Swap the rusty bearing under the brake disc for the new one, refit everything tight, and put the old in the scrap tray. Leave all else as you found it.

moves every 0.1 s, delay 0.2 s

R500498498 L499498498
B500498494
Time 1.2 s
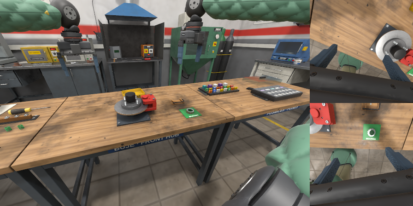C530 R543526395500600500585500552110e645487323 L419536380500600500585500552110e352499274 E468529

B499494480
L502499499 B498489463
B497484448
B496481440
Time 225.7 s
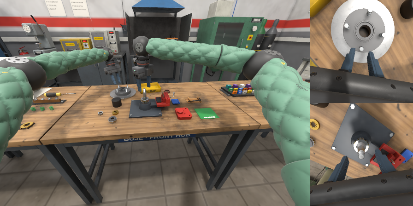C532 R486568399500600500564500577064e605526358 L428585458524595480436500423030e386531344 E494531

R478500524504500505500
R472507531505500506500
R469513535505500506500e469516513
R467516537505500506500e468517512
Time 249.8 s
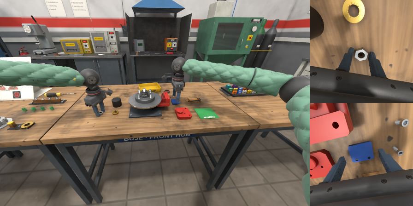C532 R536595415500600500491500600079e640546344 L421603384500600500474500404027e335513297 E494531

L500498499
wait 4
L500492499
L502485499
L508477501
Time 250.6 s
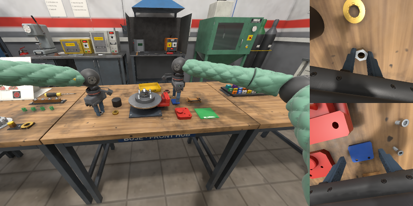C532 R536596415500600500491500600079e640546344 L421603384500600500474500404026e335513297 E494531

L516473503e514487512
L529469506e523483520
L539467508e529482526
L546469510e533483529
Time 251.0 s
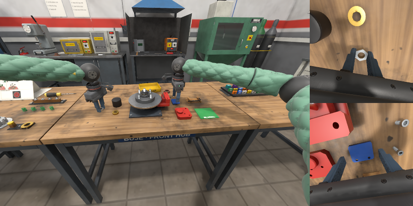C532 R536596415500600500491500600079e640546344 L424595385500600500474500404026e337510297 E494531

L548470511e536484530
L549472511500501500500e538485530
L548473511e538487529
L549474510e540488529
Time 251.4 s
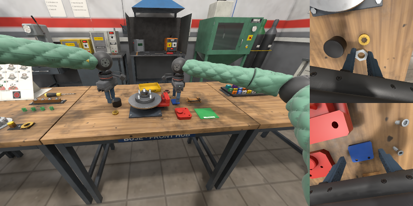C532 R536596415500600500491500600079e640546344 L442582389500600500474500404026e349501306 E494531

L550476511e542490529
L551477512e544491528
L549480511e543493526
L544483510e540496524
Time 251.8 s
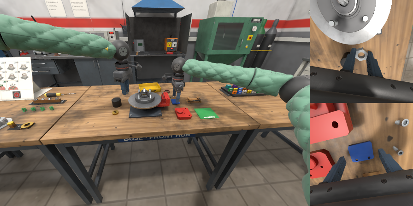C532 R536596415500600500491500600079e640546343 L463572394499600500473500404026e365494316 E494531

L537488508500501499500e534499521
L526495505e525503517
L515499503e517506513
L506501500
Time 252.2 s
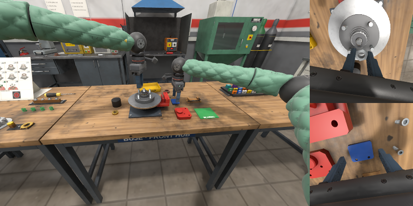C532 R536596415500600500491500600079e640546343 L481566398500600499472499404026e380490324 E494531

hold
L499498499501500500500
L499498499
hold
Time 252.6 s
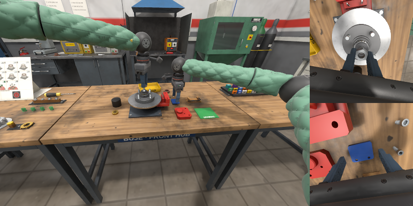C532 R536595415500600500491500600079e640546343 L486566399500600500472500404026e384490326 E494531

hold
hold
L498499499
L498499498
L498499498
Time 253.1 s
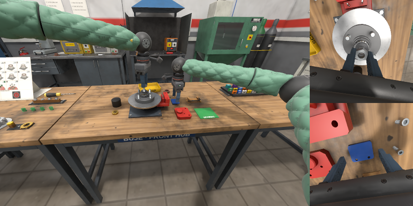C532 R536596415500600500491500600079e640546343 L486566399500600500472500404026e384489326 E494531

hold
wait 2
L499502499
L498505499
L498508498
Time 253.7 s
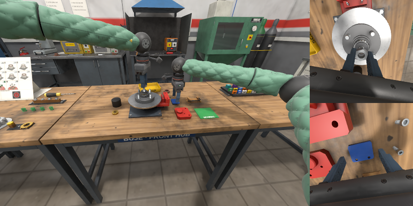C532 R536596415500600500491500600079e640546343 L485566399500600500472500404026e384489326 E494531

L499508498
L499508499
L499506499
L499503499
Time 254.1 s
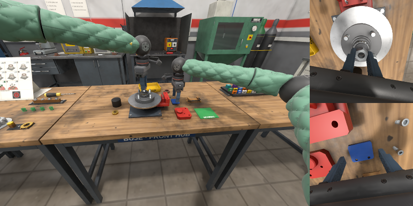C532 R536596415500600500491500600079e640546343 L485569399500600500472500404026e383491326 E494531

L499501499500500500500
hold
hold
L499501499500523500500
L499501499500546500500
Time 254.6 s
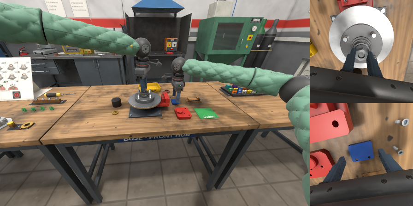C532 R536596415500600500491500600079e640546344 L485571399500600500472500404026e383492327 E494531

L499501499500556500500
L499501499500556500500e497525513
L499501499500558500500
L499501499500558500500
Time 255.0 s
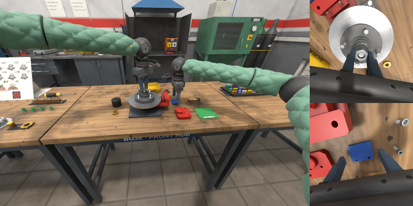C532 R536596415500600500491500600079e640546343 L485571399500600500429500430026e380498329 E494531

L499501499500557500500e498525511
L499501499500557500500
L500501499500557500500
L500501499500558500500e500523510
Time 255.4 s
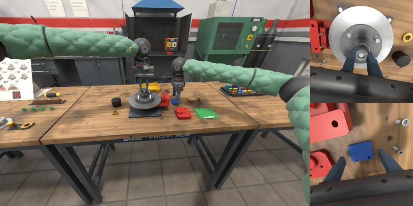C532 R536596415500600500491500600079e640546343 L485571399500600500400500506026e378506332 E494531

L500501499500558500500
L500501499500557500500
L499501499500558500500e501521509
L500501499500558500500
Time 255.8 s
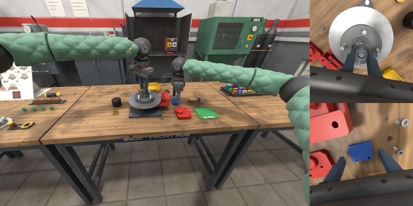C532 R536596415500600500491500600079e640546343 L485571399500600500436500577026e376513334 E494531

L500501499500558500500
L500501499500558500500e503519508
L500501499500558500500
L500501499500557500500
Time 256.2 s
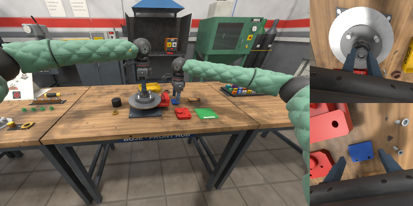C532 R536596415500600500491500600079e640546343 L485572399500600500512500599026e375520336 E494531

L500501499500557500500e503518507
L500501499500557500500
L500501499500557500500
L500501499500558500500e503516506
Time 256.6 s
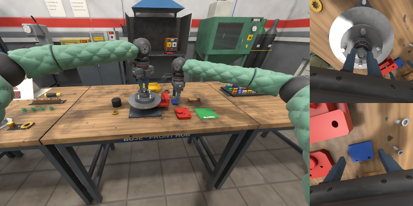C532 R536596415500600500491500600079e640546343 L485572399500600500582500558026e375525338 E494531

L500501499500558500500
L500501499500553500500
L499501499500534500500
hold
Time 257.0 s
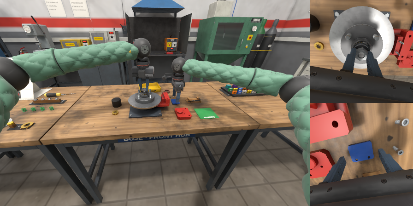C532 R536596415500600500491500600079e640546343 L485572399500600500598500478026e375530339 E494531

hold
hold
L499501499500500500516
hold
hold
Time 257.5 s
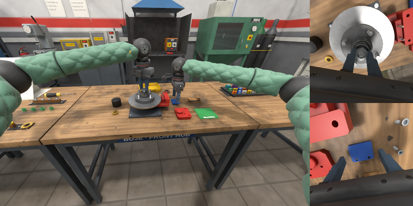C532 R536596415500600500491500600079e640546343 L485572399500600500587500451026e375532340 E494531

hold
L500497498500488500500
L500497498500467500500e504495501
L499498499500451500500
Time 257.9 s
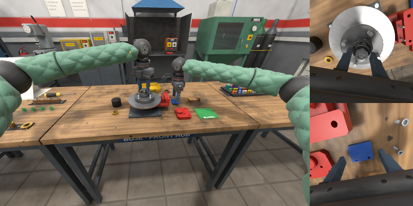C532 R536596415500600500491500600079e640546343 L485572399500600500587500451042e375532339 E494531

L499498499500446500500
L499499499500444500500e503493500
L499498499500444500500
L499497499501444500500
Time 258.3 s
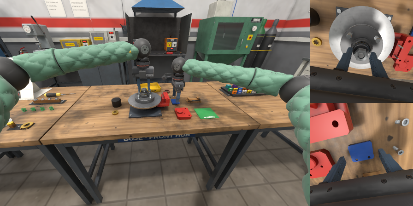C532 R536596415500600500491500600079e640546343 L485572399500600499600500509042e375529339 E494531

L499498498501445500500e503492499
L499498498500444500500
L499499499500445500500
L499499499500446500500e505491500
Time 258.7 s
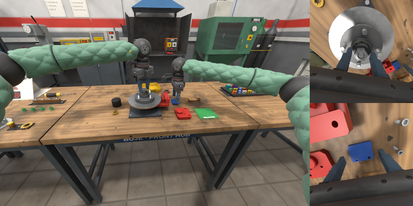C532 R536596415500600500491500600079e640546343 L485572399500600500562500579042e375523337 E494531

L499498499500444500500
L500497499501445500500
L499498499501445500500e506490499
L499499498500444500500
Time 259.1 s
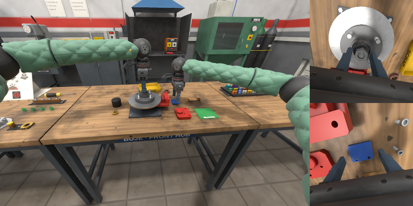C532 R536596415500600500491500600079e640546343 L485572399500600499486501599042e376518336 E494531

L499498499500444500500
L499498499500444500500e507488499
L499498499500446500500
L499498498500445500500
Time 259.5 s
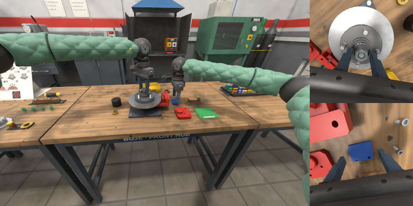C532 R536595415500600500491500600079e640546343 L485572399500600499419500558042e377512334 E494531

L500498499501445500500e509487499
L500498499501445500500
L500498499500446500500
L499499498499444500500e512485498
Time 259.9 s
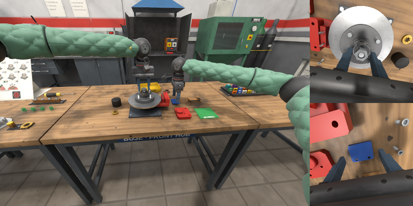C532 R536596415500600500491500600079e640546343 L485572399500600500402500482042e378504331 E494531

L499498499500444500500
L499498499500444500500
L499498498500445500500
L499498499500456500500
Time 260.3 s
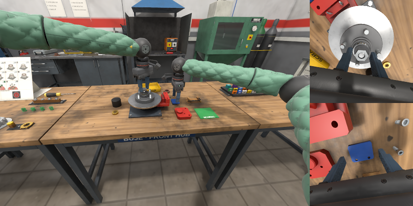C532 R536596415500600500491500600079e640546343 L485571399500600500445500417042e382496328 E494531

L499498499500478500500
hold
L499499499500500500500
L499499499500500500460
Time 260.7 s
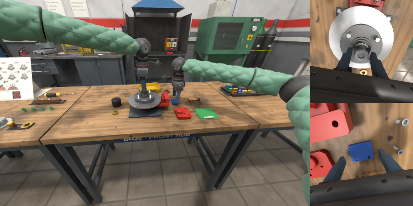C532 R536595415500600500491500600079e640546343 L485571399500600500500500400042e384490326 E494531

L499499498500500500460
L499498498500500500460
L499498499500500500468
L499498499
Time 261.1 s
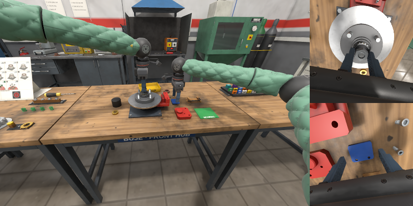C532 R536596415500600500491500600079e640546343 L485571399500600499501499400027e384490326 E494531

hold
L499498499500512500500
L499498499500534500500e499516510
L499498499500549500500
L499498499500554500500
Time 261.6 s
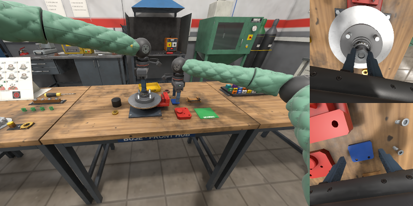C532 R536596415500600500491500600079e640546343 L485571399500600499488499401026e384491326 E494531

L499498499500555500500
L499498499500556499500e496525512
L499498499500556499500
L499498499500556500500
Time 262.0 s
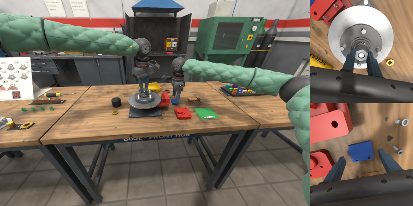C532 R536596415500600500491500600079e640546343 L485572399500600499422499438026e380499329 E494531

L499498499500556499500
L500498499500555499500e499522510
L500498499500555499500
L500498499500556499500
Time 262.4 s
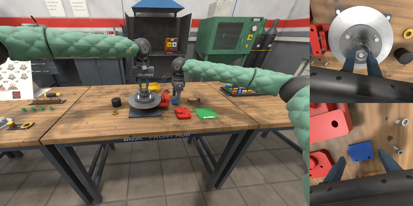C532 R536596415500600500491500600079e640546343 L485572399500600500401500514026e378507332 E494531

L500498499500555499500e501521509
L500498499500555499500
L500498499500556499500
L500498499500554499500e502518508
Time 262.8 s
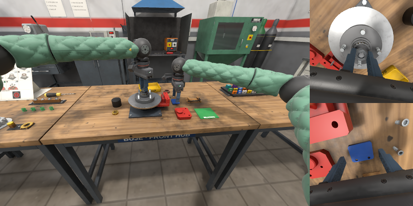C532 R536596415500600500491500600079e640546343 L485572399500600500442500581026e376513334 E494531

L500498499499555500500
L500498499499556500500
L500498499499556499500e502518507
L500498499499555499500
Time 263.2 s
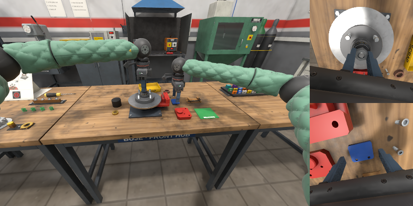C532 R536596415500600500491500600079e640546343 L485572399499600500518500598026e375519336 E494531

L500498499500555500500
L500498499500556500500
L500498499499554500500e504515506
L500498499499555500500
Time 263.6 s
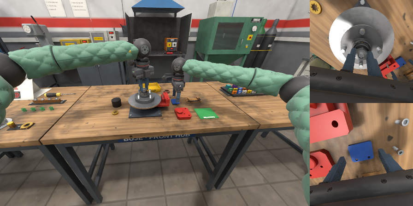C532 R536596415500600500491500600079e640546343 L485572399500600500584500555026e375525338 E494531

L500498499500556500500
L500498499500556500500e503513505
L499498499500544500500
L499498499500522500500
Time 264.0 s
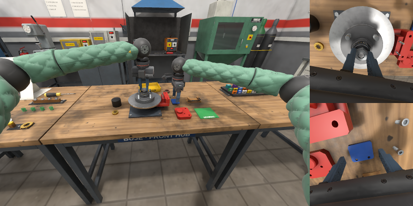C532 R536595415500600500491500600079e640546343 L485572399500600500598500478026e375530339 E494531

hold
hold
L499498499500500500516
hold
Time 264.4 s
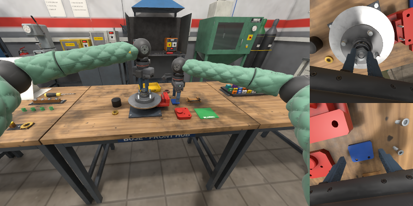C532 R536596415500600500491500600079e640546343 L485572399500600500587500450026e375532339 E494531

hold
hold
L500499498500496500500
L500499498500477500500
L499498499500457500500
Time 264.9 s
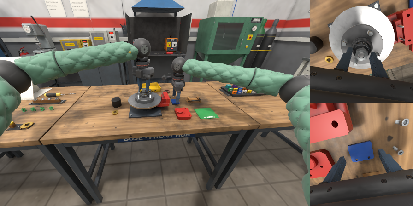C532 R536596415500600500491500600079e640546343 L485572399500600500587500450042e375532339 E494531

L499498499500447500500e503493500
L499498499500445500500
L499499498500445500500
L499498498500444500500e504493500
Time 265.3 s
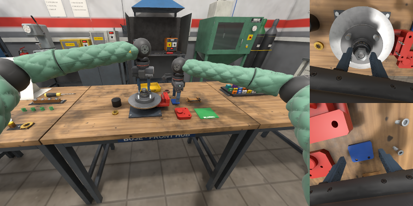C532 R536596415500600500491500600079e640546343 L485572399500600500600500499042e375529339 E494531

L499499499500444500500
L500498499500445500500e503491499
L500498499500445500500
L499498499501445500500
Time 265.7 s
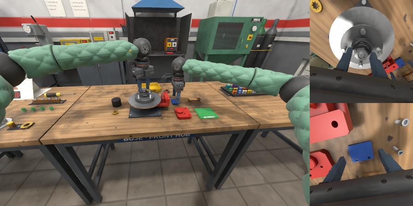C532 R536596415500600500491500600079e640546343 L485572399500600499569501572042e375524337 E494531

L499499499501445500500e504491499
L499498498500444500500
L499498498500445500500
L499498499500446500500e506490500
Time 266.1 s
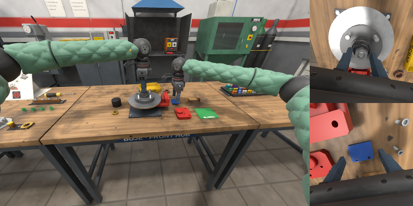C532 R536596415500600500491500600079e640546343 L485572399500600500497500600042e375519336 E494531

L499499499500445500500
L499498499501444500500
L499499499500445500500e507489499
L499498499500444500500
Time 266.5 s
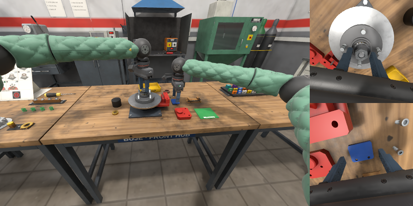C532 R536596415500600500491500600079e640546343 L485572399500600499425500566042e376513334 E494531

L499498499500445500500
L500498498500445500500
L499498499500445500500e511485498
L499498499500446500500
